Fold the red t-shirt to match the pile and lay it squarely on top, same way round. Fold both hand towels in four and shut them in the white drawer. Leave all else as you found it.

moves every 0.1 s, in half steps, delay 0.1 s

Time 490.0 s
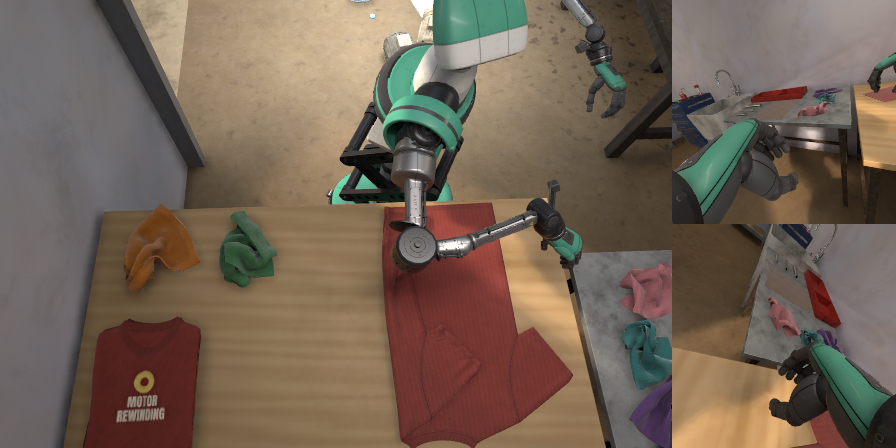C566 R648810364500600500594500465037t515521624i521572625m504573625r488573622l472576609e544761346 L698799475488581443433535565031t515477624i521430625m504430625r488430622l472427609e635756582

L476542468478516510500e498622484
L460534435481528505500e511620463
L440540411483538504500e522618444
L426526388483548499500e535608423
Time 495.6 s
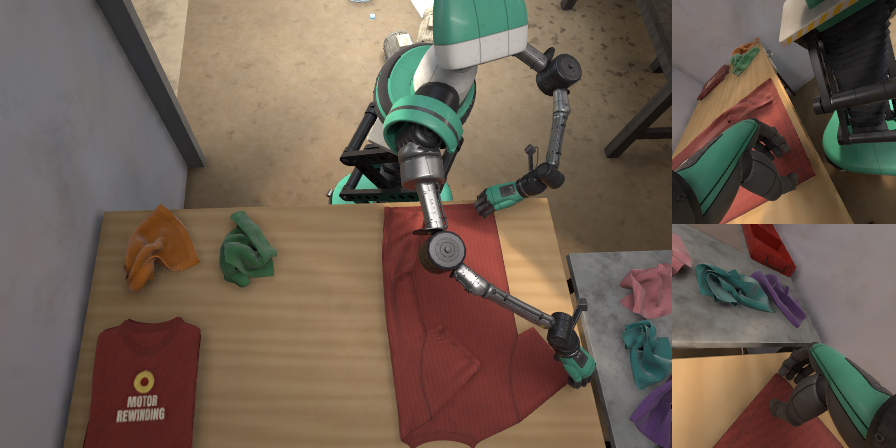C566 R652834291500600500577500437037t515521624i521572625m504573625r488573622l472576609e561770348 L617834411500600500600500510031t515477624i521430625m504430625r488430622l472427609e660779490

hold
hold
R498502499 L499502502
R494508498 L499508502
R491514496 L499514502
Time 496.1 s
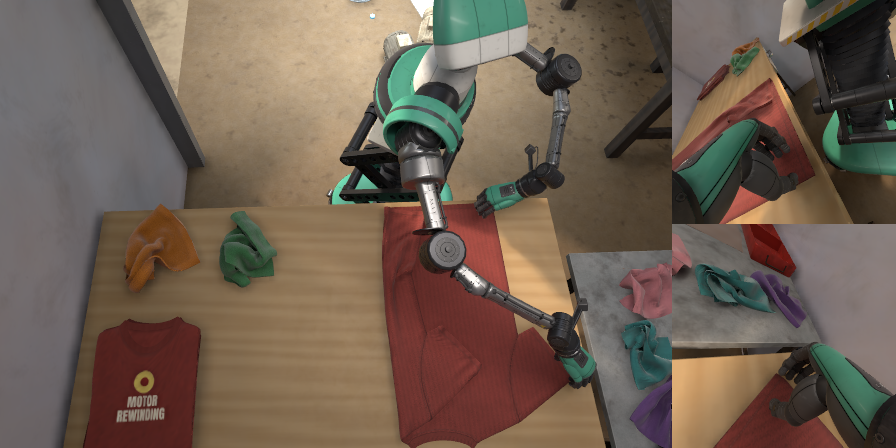C566 R652835291500600500577500437037t515521624i521572625m504573625r488573622l472576609e562770348 L617835411500600500600500510031t515477624i521430625m504430625r488430622l472427609e660779490

R490518493 L498518499
R488518493 L497518501e497502497
R490520493 L497518501
R492516494 L497514501
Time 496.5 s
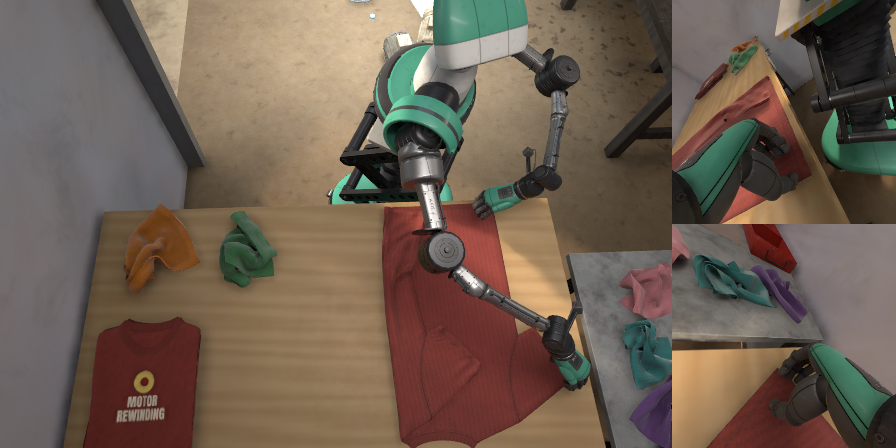C566 R650838290500600500577500437037t515521624i521572625m504573625r488573622l472576609e561771349 L617839411500600500600500510031t515477624i521430625m504430625r488430622l472427609e660780490

R494512498501500498500 L497512501502500501500
R496504498
R496502498
hold
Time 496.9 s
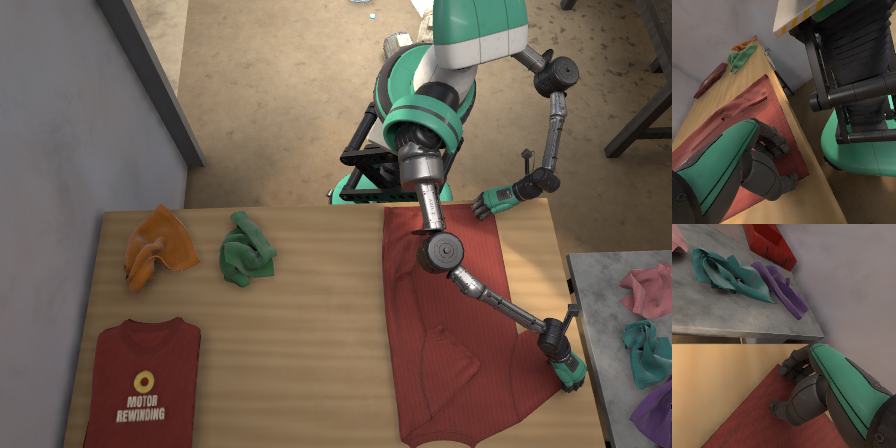C566 R649840289501600500577499437037t515521624i521572625m504573625r488573622l472576609e561772349 L617840411500600501600500510031t515477624i521430625m504430625r488430622l472427609e659780490

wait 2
L500502500
R500504500 L500504500
R500506500 L500506500
R500508500 L500506500
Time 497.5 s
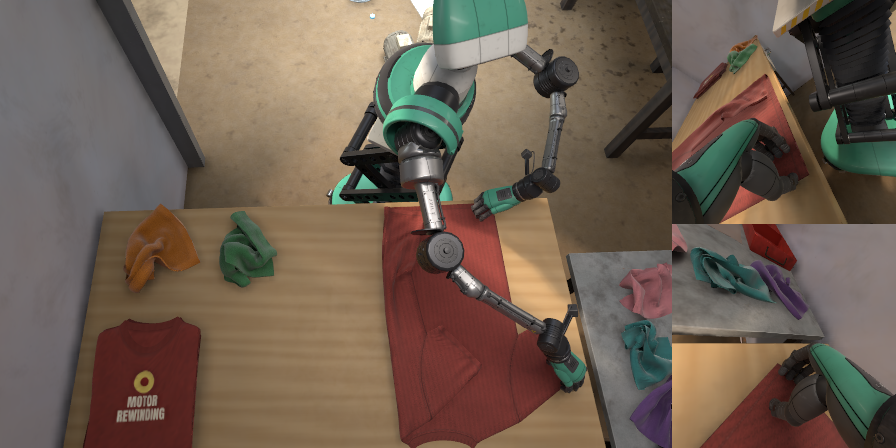C566 R649841289501600500577500437037t515521624i521572625m504573625r488573622l472576609e561772349 L617841411500600501600500510031t515477624i521430625m504430625r488430622l472427609e659781489

R502506501
R502506501 Lm500500501
R500508500
Lt500499500i500499501
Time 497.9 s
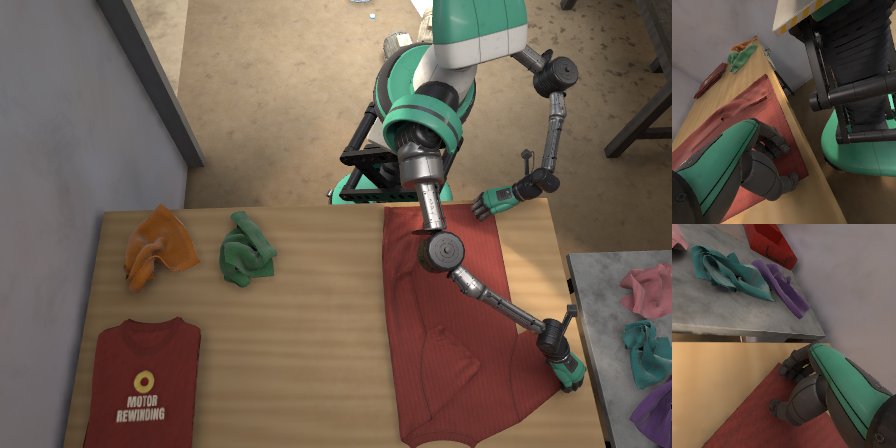C566 R649841289501600500577500437037t514521624i521572625m504573625r488573622l472576609e561772349 L616841411500600500600500510030t515476624i521431626m504431625r488430622l472427609e659781489

Lm500499501
R500508500
hold
Rt501500501 Lt499500500i501498500
Lm500498500
Rt501502500i500498500m500498500r500498500l500498500 Lt500499500i500501500m501500500r500502500l500502500
R497508501t501505499i500497500m500499500r500494500l500494500 L500506500i500501500
Rt502514497i500493499m500497499l500494500 L497506501t501493499i500503500m500502500r500506500l500506500
R497508503t503522495i500489498m500495499r500496500 L497506501t501485496i500507498m499504499l500506500
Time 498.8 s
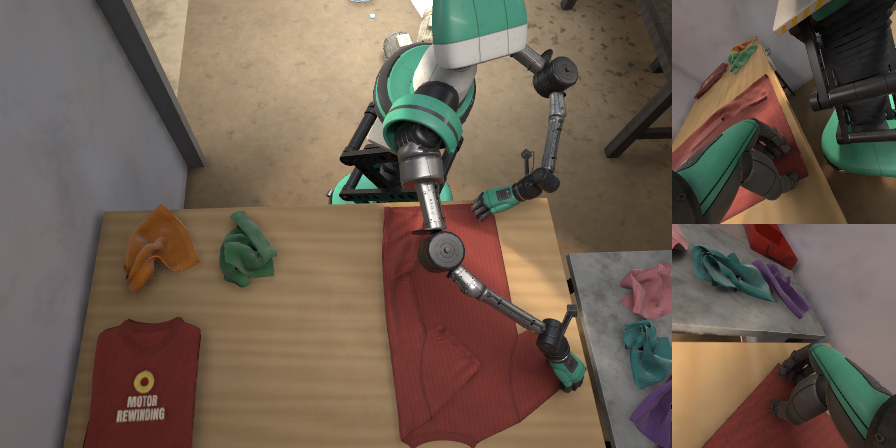C566 R649841290500600500577500437033t514523624i521570625m504572625r488569622l472571609e561772349 L616841411499600500600501510029t515475624i521432625m505431625r488432622l472429609e659781489

R497506503t502520494i500490497m500494498r500497500l500497500 L497506501t502478493i499511497m500506498r500505500
R497506503t501514496i500492498m500494499r500496500l500496500 L498504499t502482494i499510497m500505498l500503500
R495504502t500507498i500494499m500495500r499496500l500496500 L496504498t501490497i500507499m500504500r500502500
R494504504r499497500l500497500 Li500506499m500503500r500502500l501502500
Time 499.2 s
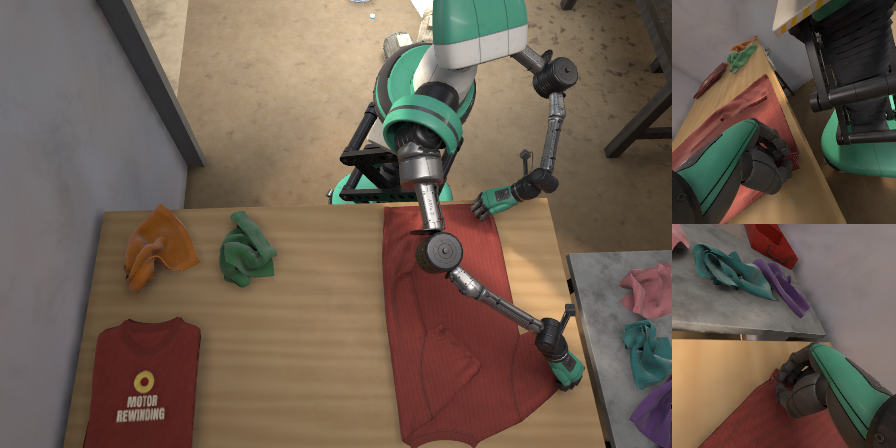C566 R648842290501600500577499437001t517545619i521559623m504565623r488565622l472567609e560772349 L616841411500600501600500510002t517456619i520440623m504437623r488437622l472435609e659781489

R494506504t500504499i500496499m500496500r500496500l501496500 L496504500t500494498i500506499m500503500r500503500l501503500
Rt501504499i500495499m500496500r500496500l501496500 Lt501492497i500507498m500503500r500503500l500504500
R495508502t501505499 L496506500m500503500r500503500
R494508504i499495499m500497500r500498500l500497500 L496506500t501491497i500507498m500503500l500502500
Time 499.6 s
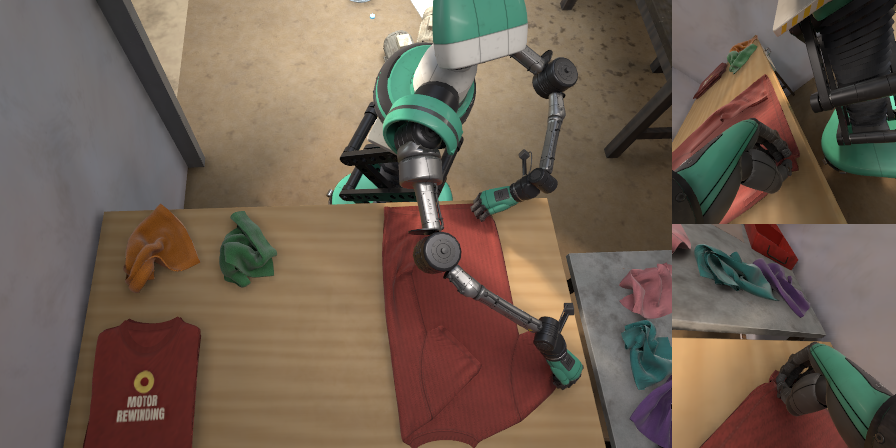C566 R648842291501600500577499437000t516547619i521556623m504560623r487560622l473562609e559772349 L615841411500600501600500510000t516457620i521442624m504441623r488441622l472439609e659781489

R491508505t501506498i499494498m500497500r500497500l500497500 L496506500i499508498r500502500
R492510503501500503500t501506498i499493498m500497500 L496506500t501490497m500503500l500501500
R492510503t501506498i500492498m500497500r500498500l500498500 L496506498t501489496i499509497m500503499r500502500l500502500
Rt501507498r500498500 L496506498m500504499
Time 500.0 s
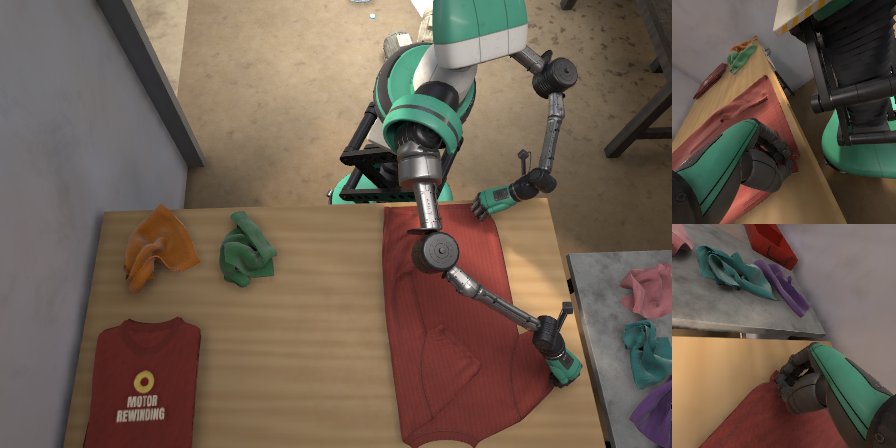C566 R647842291501600500577499437000t516548619i521557624m504557623r487556622l473558609e558772348 L614841411500600501600500510000t516456621i520442624m504442624r488443622l472441609e659781489

R492510503t502508497i500491497m500497499r500498500l500498500 L496506498i500510497r500502500l500502500
R492510503i499491497r500498500l500498500 L496506500
R491510505i499490497m500497499r500498500l500498500 L496506500t501488496
Lt501487495i500510496r500501500l500501500
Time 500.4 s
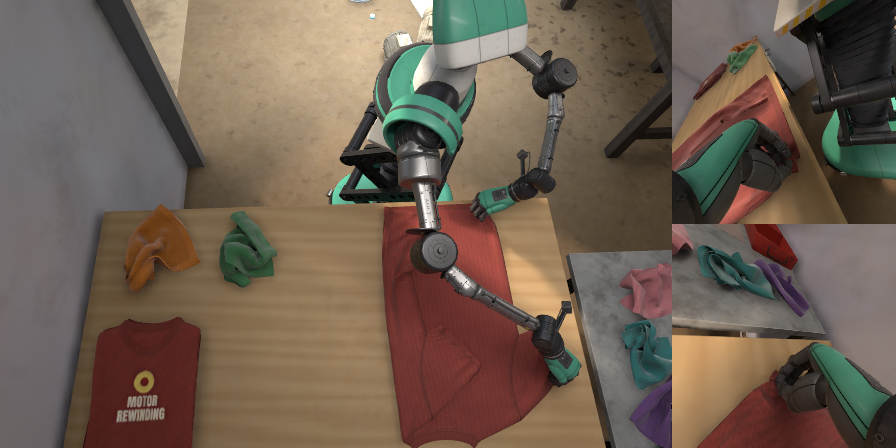C566 R646842292501600500577499436000t516549620i521556624m504555623r487554622l473556609e556772348 L613841411500600501600500510000t516457621i521442625m504443624r488445622l472443609e659781489

Rt502508497 L498506499i499511496m500504499
Rt502509496r500499500l500499500
Ri499489496m500498500 Lr500501500
Rl500499500 Lt501487495i500512496l500501500
Rr500499500 Lm501504498
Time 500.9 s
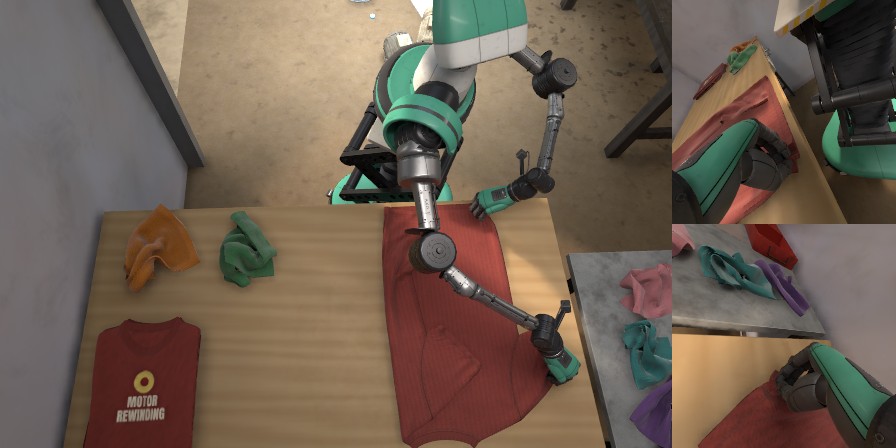C566 R646842292501600500577499437000t515549620i520556625m504553623r487552622l472554609e556772348 L613841411500600501600500510000t516457622i521442625m504443624r488447622l472445609e659781489

Rt502510496i500489496l500499500
L500506500t501486494
Lm500505498r500501500
R497510501m500498499r500499500
R495504502i499488496 L500504500
R488492502500498500500 L498500499500500500500
R480476500498496499500l500499500 L496494500
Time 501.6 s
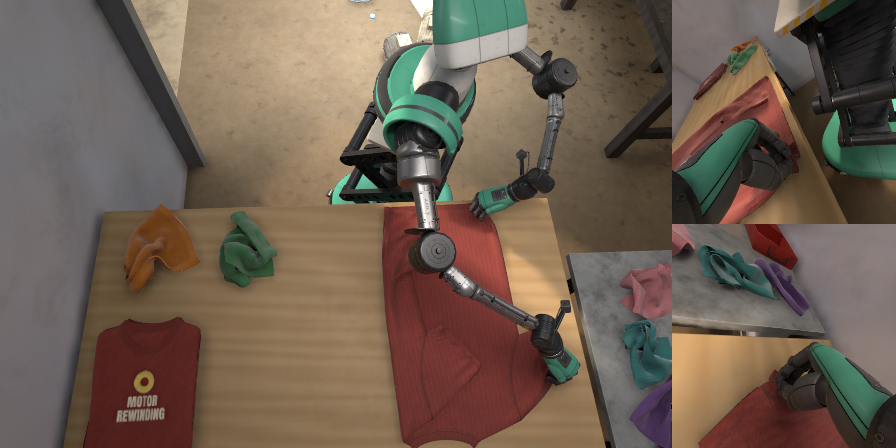C566 R645841292501600500578499437000t515549620i521556625m504553623r487551622l472554609e555771348 L613841411500600501600500510000t516457622i521442625m504444625r488448622l472445609e659781489

R472454499497494497500t502511495 L491488501499500502500
R466442503496492494500 L488484502l501501500
R462440503496492494500r500499500 L488482503i499513495
R460444503496492494500 L488482502499500502500
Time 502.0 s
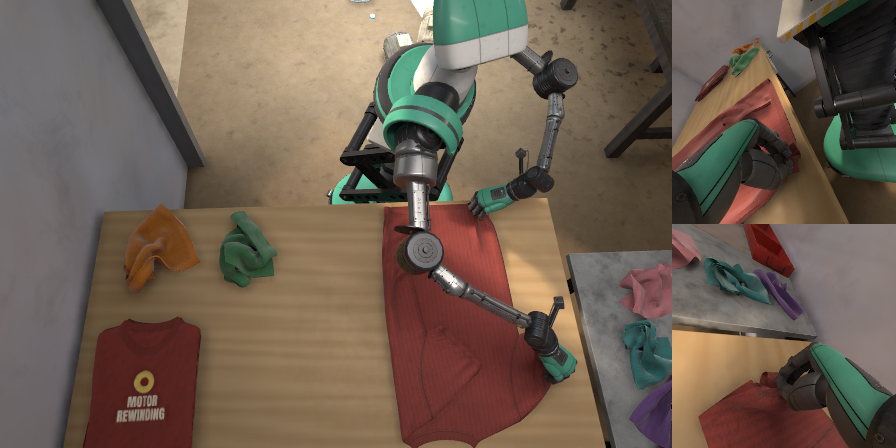C566 R639831292504600497580495441000t515549620i521556625m504552623r487551622l472553609e545766347 L611838411499600500600501510000t516456622i521442625m504444625r488448622l473446609e659781489

R458448502496492494500i499488495 L487482501
R454450500496492494500 L487484501499500502500
R452452501496492494500 L485484500499500502500
R448454500496492494500 L485486500
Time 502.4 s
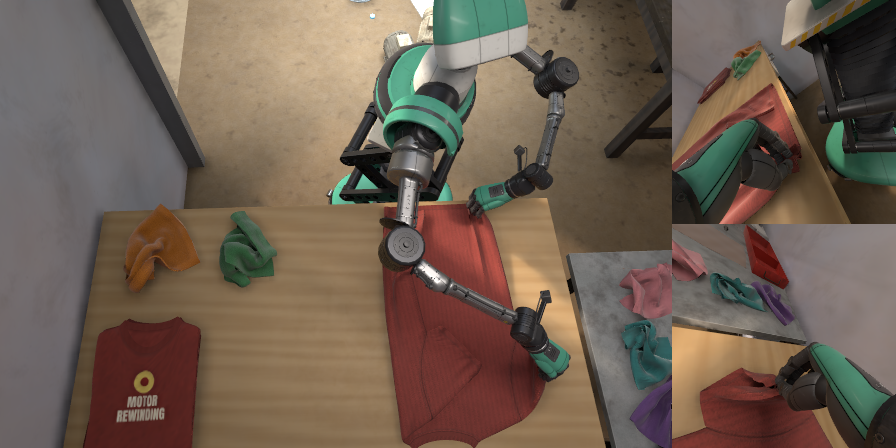C566 R631821292509599494583489445000t515549620i521555625m504552623r487550622l472553609e533761348 L608835411498600500600502510000t516456622i521442625m504444625r488448622l473446609e659780489

R445458501497492492500 L482486501498500504500
R444462500497492492500 L482488501
R443464502497492492500 L484490502500500504500
R452472501496492494500t500494504i500496500m500499502r500497500l500496500 L487492501
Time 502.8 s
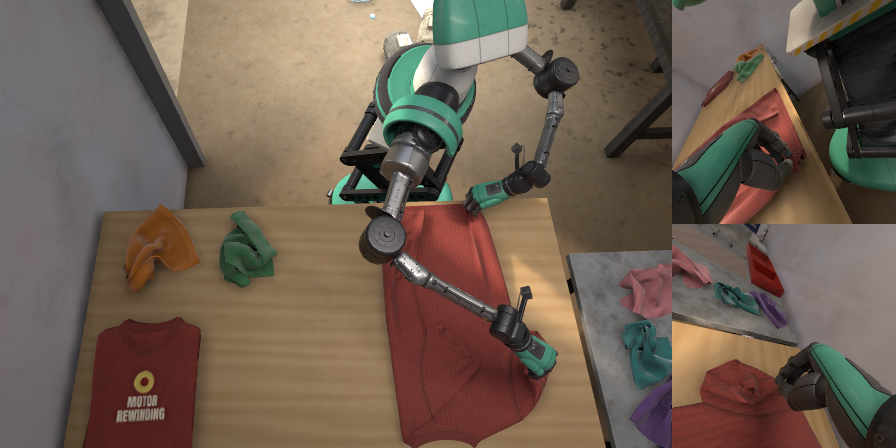C566 R620813292514599491585483450000t515549620i521556625m504552623r487550622l472553609e522754352 L605832411496600499599505510000t516456622i521442625m504444625r488448622l473446609e659780488

R474486500499496497500r500501500l501500500
Ri500494500m500498502l500501500
Rt501505498i499493497m500499499l500502500 L500500500
R500500500t501505498i499494498m500499499
